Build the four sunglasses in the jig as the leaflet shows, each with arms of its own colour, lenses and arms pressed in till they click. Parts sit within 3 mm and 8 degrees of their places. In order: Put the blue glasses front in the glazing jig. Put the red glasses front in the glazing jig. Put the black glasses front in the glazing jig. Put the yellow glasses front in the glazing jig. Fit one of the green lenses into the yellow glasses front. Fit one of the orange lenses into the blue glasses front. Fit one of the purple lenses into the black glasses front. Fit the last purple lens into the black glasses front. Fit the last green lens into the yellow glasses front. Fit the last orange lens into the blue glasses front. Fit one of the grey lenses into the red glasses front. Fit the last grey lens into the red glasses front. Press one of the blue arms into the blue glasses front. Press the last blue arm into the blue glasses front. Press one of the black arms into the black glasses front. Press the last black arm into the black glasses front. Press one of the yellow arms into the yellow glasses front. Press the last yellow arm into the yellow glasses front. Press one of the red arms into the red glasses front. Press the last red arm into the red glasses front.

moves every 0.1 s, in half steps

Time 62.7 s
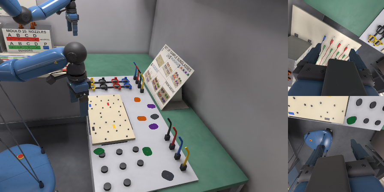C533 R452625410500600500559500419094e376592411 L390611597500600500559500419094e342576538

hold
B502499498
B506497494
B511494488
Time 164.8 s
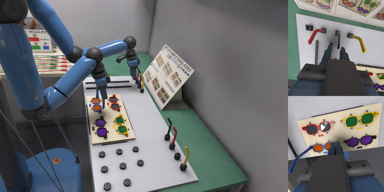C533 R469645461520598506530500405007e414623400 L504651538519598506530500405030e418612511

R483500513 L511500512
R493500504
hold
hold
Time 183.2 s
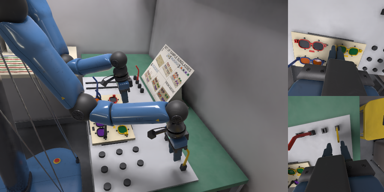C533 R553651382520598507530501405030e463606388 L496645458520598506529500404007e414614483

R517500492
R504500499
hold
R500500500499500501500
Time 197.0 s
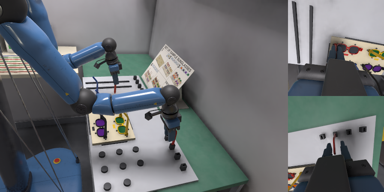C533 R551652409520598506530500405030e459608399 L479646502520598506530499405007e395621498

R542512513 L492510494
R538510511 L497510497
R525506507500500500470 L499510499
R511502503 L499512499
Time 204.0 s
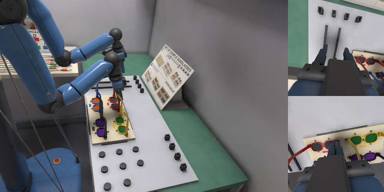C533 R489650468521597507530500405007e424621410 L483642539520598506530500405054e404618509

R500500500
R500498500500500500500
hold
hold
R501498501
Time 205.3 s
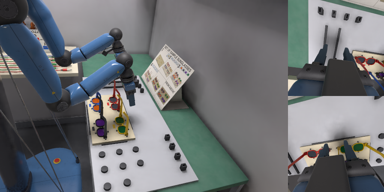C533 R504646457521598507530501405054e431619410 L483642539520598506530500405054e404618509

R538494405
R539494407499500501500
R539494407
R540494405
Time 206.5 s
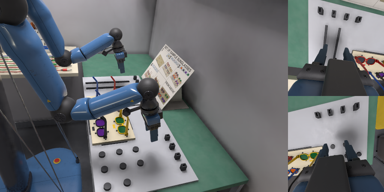C533 R528642398520598507530501405054e443617395 L483642539520598506530500405054e404618509

R508498482
hold
hold
hold
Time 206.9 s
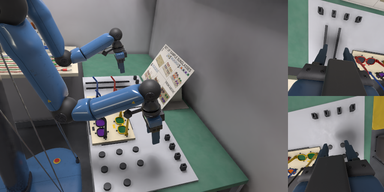C533 R529642396520598506530500405054e444616395 L483642539520598506530500405054e404618509

hold
hold
hold
hold
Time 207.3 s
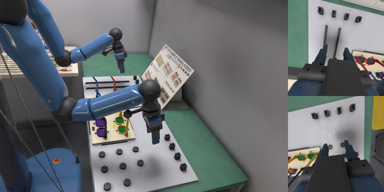C533 R529642396520598506530500405054e444616395 L483642539520598506530500405054e404618509

hold
hold
hold
hold
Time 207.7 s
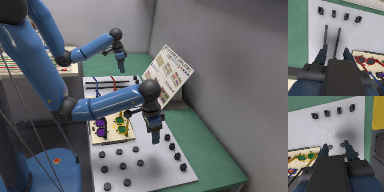C533 R529642396520598506530500405054e444616395 L483642539520598506530500405054e404618509

done
